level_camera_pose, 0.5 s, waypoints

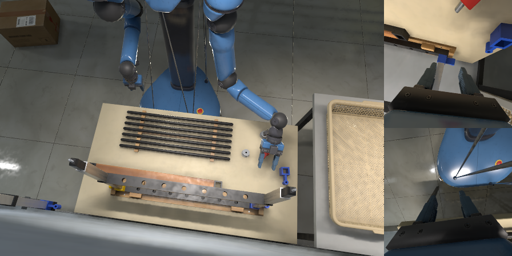R -331 1378 730, 1 100 7, 100 -1 -5, 54. L 329 1275 262, -17 60 -78, 98 6 -16, 55. Base. Camera 2010, -1 94 33, 100 2 0
R417845433501600507600499495054 L582819316483560422598506484055 B500500500

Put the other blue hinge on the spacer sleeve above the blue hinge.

L612837321497558418600500496055
